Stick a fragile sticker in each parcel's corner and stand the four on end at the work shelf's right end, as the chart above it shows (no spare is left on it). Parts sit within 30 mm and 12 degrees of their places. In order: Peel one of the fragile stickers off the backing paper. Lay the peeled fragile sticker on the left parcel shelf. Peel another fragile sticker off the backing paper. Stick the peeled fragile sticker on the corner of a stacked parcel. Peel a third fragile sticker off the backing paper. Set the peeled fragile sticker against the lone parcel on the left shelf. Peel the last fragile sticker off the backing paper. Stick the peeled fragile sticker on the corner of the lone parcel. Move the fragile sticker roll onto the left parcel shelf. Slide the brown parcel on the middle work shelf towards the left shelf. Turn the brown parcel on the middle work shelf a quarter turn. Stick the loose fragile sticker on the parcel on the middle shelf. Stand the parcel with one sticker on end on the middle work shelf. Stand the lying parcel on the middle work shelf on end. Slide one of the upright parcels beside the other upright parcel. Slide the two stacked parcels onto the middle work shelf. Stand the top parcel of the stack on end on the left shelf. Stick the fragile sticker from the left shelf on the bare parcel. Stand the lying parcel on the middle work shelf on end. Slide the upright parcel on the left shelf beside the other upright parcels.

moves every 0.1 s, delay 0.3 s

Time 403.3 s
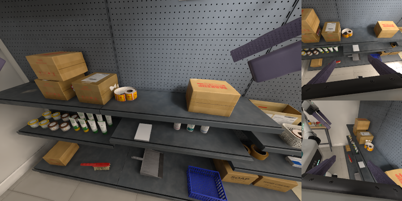C532 R534510291427557537547503588128e623529238 L437512282519576562598488485128e372511220 E517532

hold
E490490
E466466
E437438
E418420
E420422
E443444
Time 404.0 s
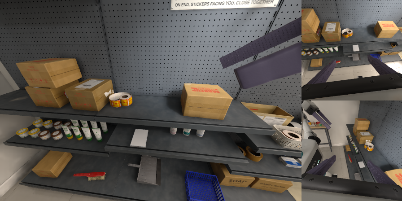C528 R528512293424557531539503592128e622530248 L432514276514576563599488493128e373513209 E512528

hold
hold
hold
hold
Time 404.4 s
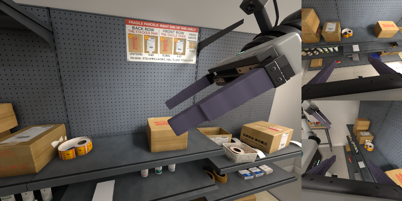C511 R506519299418557506509503600128e609538285 L420521254494576564596488523128e384520172 E494510

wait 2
E500501
E505515
E515543
E527575
E535598
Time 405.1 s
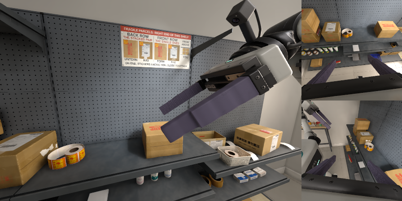C509 R505520300418557504507503600128e608538287 L420522252493576564596488526128e385520169 E493509

E537602
E530585
E519552
hold
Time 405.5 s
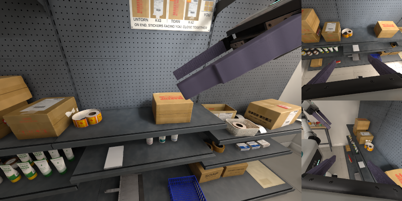C528 R513512298419557513518503598128e614531274 L423514261500576564598488514128e379513182 E500528

hold
hold
hold
hold
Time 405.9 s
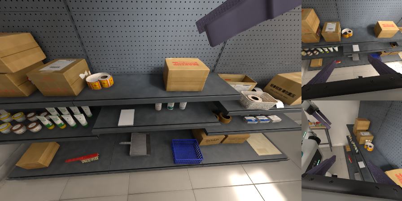C541 R519507298421557520527503596128e618525265 L426509268506576564599488506128e376507194 E504541

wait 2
B500500505
B500500512
B500500520
B500500528
B500500535
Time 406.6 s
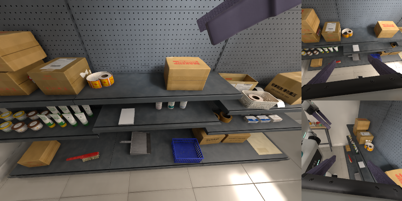C541 R519507298421557520527503596128e618525265 L426508268506576564599488506128e376507194 E505541

R499500500 B500500542
L499500499 B500500549
B500500556
B500500561
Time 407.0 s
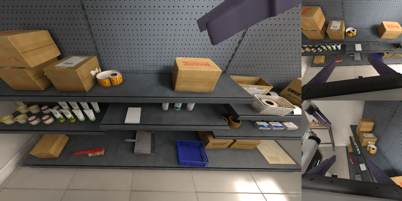C541 R519507298421557520527503596128e618525265 L426508268506576564599488506128e376507194 E505541

B500500566
B500500570
B500500574
R499500500 B500500577
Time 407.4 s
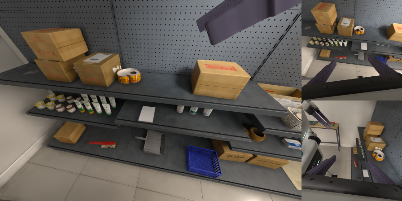C541 R519507298421557520527503596128e618525265 L426509268506576564599488506128e376507194 E505541

B500500580
B500500581
B500500582
B500500581
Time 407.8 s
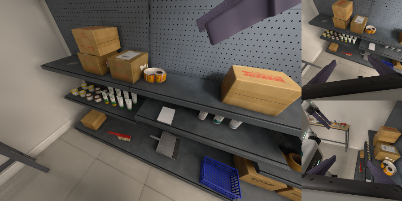C541 R519507298421557520527503596128e618525265 L426508268506576564599488506128e376507194 E505541

B500500580
B500500579
B500500577
B500500574
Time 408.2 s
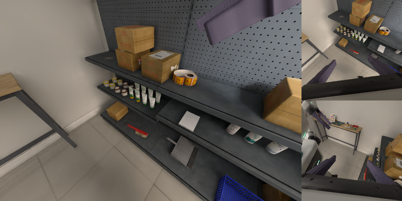C541 R519507298421557520527503596128e618525265 L426508268506576564599488506128e376507194 E505541

B500500570
B500500565
B500500560
R501500500 B500500554
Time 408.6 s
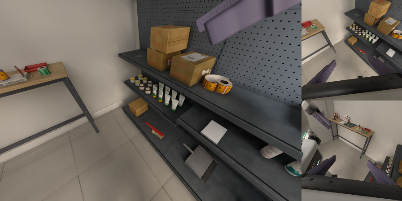C541 R519507298421557520527503596128e618525265 L426508268506576564599488506128e376507194 E505541

B500500548
B500500541
B500500534
B500500527
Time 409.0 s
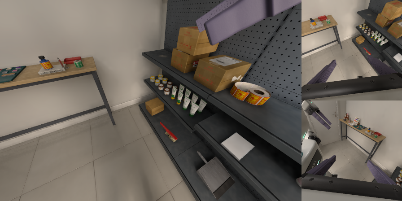C541 R519507298421557520527503596128e618525265 L426508268506576564599488506128e376507194 E505541

L501500501 B500500519
R501500500 B500500511
B502500504
B510500500
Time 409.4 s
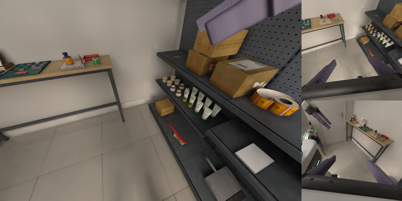C541 R519507298421557520527503596128e618525265 L426508268506576564599488506128e376507194 E505541

B524500500
B539500500
B550500500
B556500500
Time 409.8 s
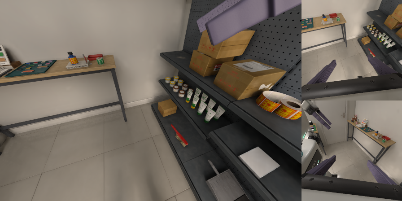C541 R519507298421557521527503596128e618525266 L426508268506576565599488506128e376507195 E505541

R500500500 B558500501
B555500501
B547500500
B535500500
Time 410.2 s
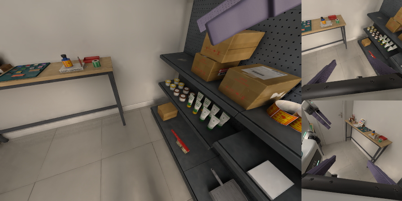C541 R519507298421557521527503596128e618525265 L426508268506576564599488506128e376507194 E505541

B521500500
hold
B500500494
B500500486
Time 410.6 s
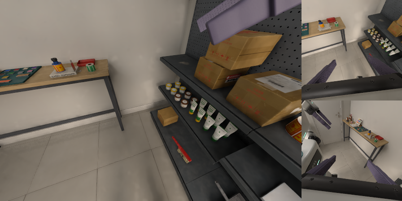C541 R519507298421557520527503596128e618525265 L426509269506577564599488506128e376507194 E505541

B502500477
B504500469
R501500500 B506500460
L501500500 B507500452
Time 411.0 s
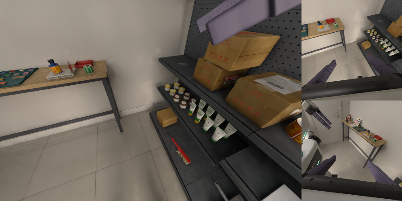C541 R519507298421557520527503596128e618525266 L426508268506576564599488506128e376507195 E505541

B507500446
B508499440
L500500500 B508499434
R501500500 B509500429
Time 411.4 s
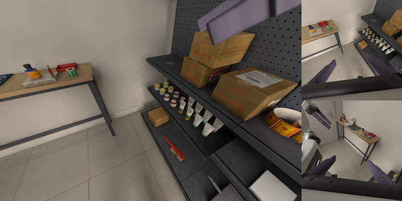C541 R519507298421557520527503596128e618525265 L427509269506576564599488506128e376507194 E505541

B509500425
B509499423
B510499421
B510499420
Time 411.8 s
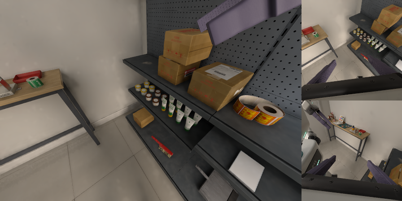C541 R520507298421557520527503596128e618525265 L427509269506576564599488506128e376507194 E505541

L500500501 B510499419
B509499420
B509500422
B509500426
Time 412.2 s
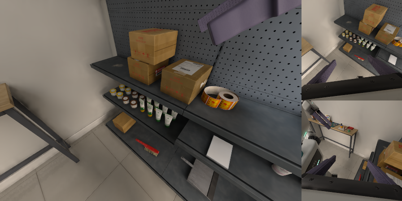C541 R520507298421557520527503596128e618525265 L427509269506577564599488506128e376507194 E505541

B509499429
B508499434
B507500439
L499500499 B507500446
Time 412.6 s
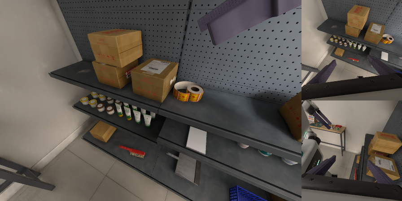C541 R520507298421557520527503596128e618525265 L427509269506577564599488506128e376507194 E505541

B506500453
B505500460
B504500468
R499500500 B503500476
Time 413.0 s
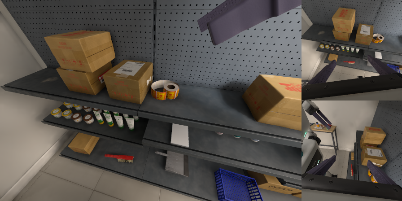C541 R520507298421557520527503596128e618525265 L427509269506577564599488506128e376507194 E505541

L500500499 B502500485
R499500500 L499500499
hold
hold
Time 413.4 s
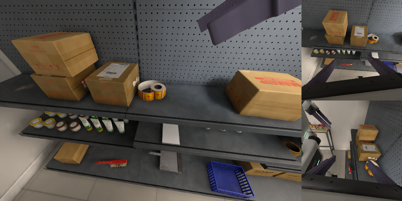C541 R520507298421557520527503596128e618525265 L427509269506576564599488506128e376507194 E505541

hold
hold
R500499500 L500499500
R500494500e500494500 L500494500e500494500
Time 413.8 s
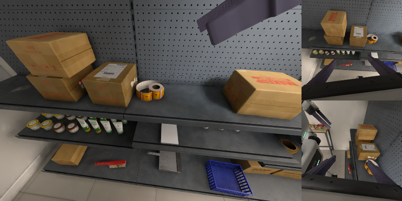C541 R519507298421557520527503596128e618525265 L426509269506576564599488506128e376507194 E505541

R500487500e500486500 L500487500e500486500
R500480500e500480500 L500480500e500480500
R500476500e499477501 L500476500e502477500
R500476500e498478501 L500476500e502477499
R500478500e499479501 L500477500e501478499
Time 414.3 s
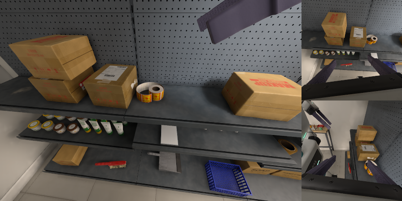C541 R519506298421557520527503596128e618526265 L426508269506576564599488506128e376508194 E505541

R500479500e500479500 L500479500e500479500
R500479500e500479500 L500479500e500479500
R500480500e501480499 L500480500e499480500
R500478500e500479500 L500479500e500479500
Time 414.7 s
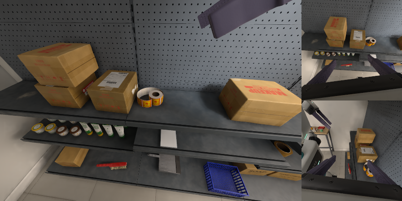C541 R519505298421557520527503596128e617525266 L426507269506576564599488506128e377507194 E505541

R500479500e500479500 L500480500e500480501
R500481500e500481500 L500481500e500481501
R500482500e501482499 L500482500e499482500
R500486500e502484498 L500485500e498484500
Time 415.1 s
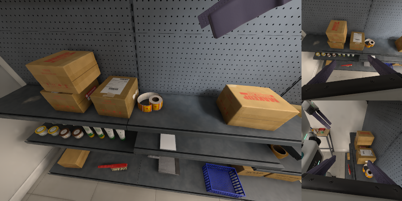C541 R519505298421557520527503596128e617525266 L426507269506576564599488506128e377507194 E505541

R500493500e503490498 L500492500e497490501
hold
hold
L500500500
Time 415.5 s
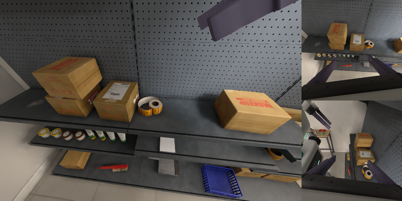C541 R519506298421557520527503596128e618525265 L426508269506576564599488506128e376507194 E505541

R500498500
hold
hold
L498501502500499499500
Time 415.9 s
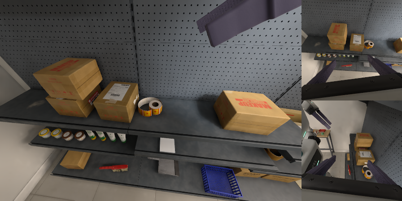C541 R519507298421557520527503596128e618525265 L426509269506576564599488506128e376507194 E505541

L494503506500499498500
L490505510500498496500
L487508513499497495500
L485511516499497494500
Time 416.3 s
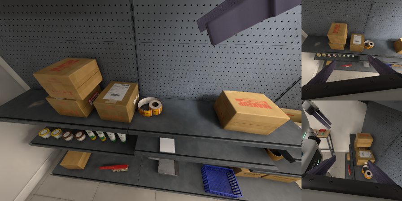C541 R519507298421557520527503596128e618525265 L426509269506576564599487507128e376508194 E505541

L484514520498497493500
L484518525498496493500e484520524
L486523528497496493500e484522530
L490527531497497493500e486524531
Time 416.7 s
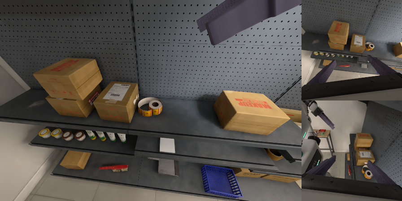C541 R519507298421557520527503596128e618525265 L420513276510577564597478510128e371513199 E505541

L494530534496498494500e488524535
L500533535496498495500e490525542
L508536536496499497500e493524545
L516536537496501499500e497522548
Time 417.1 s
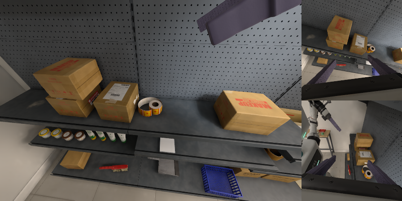C541 R519507298421557520527503596128e618525265 L414524289516578560593468516128e364523212 E505541

L524537536497502500500e502521551
Re499499500 L532536533497503501500e506519553
L539533530499505503500e511515555
L545530528501507505500e516511556
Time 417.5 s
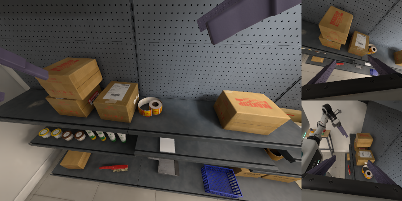C541 R519507298421557520527503596128e618525265 L419540305520581555592465518128e361534231 E505541

L548529523502507506500e521506552
L550525517503508507500e524502549
L551521512505509507500e528499546
L550519507506509507500e528497541
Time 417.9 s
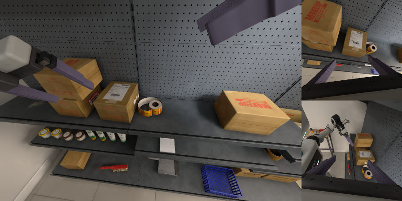C541 R519507298421557520527503596128e618525265 L437554318520583552595471511128e366541256 E505541

L547516504507509507500e530495537
L544513501507509506500e530494532
L541512498507509506500e530492528
L536511495508509506500e527492523
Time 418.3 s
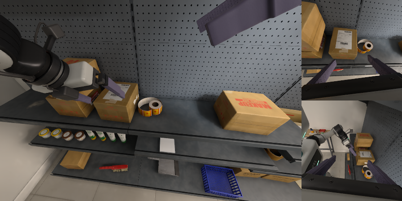C541 R519507298421557520527503596128e618525265 L459564322517582555598482497128e378541276 E505541

L531509494507508505500e525493519
L527507494506507504500e522491515
L522505495505507503500e518494511
L516504495504505502500e514496508
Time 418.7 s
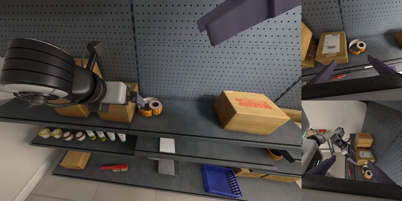C541 R519507298421557520527503596128e618525265 L476569321517577562598493482128e392537290 E505541

L511503496503503501500e510494505
L507503498502502501500
L503501499
R500500500 L500500500500501500500
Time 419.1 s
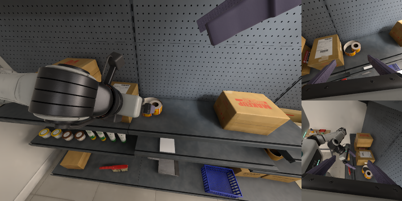C541 R519507298421557520527503596128e618525265 L485572319519573566597499474128e401535295 E505541

hold
hold
R497509506496507501460 L501500500500500500460
R495518513493514501460 L500500500500500500460
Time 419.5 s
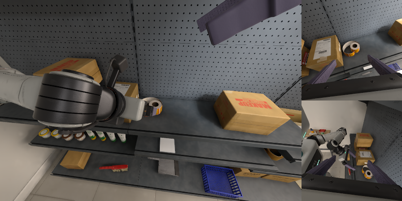C541 R519507298421557520527503596128e618525265 L486572319519572567596500472128e402533296 E505541

R495520515492517501460 L500500500500500500460
R495520515491517501460 L500500500500500500460
R494520515491517501460 L500500500500500500460
R494521515491517501460 L500500500500500500460
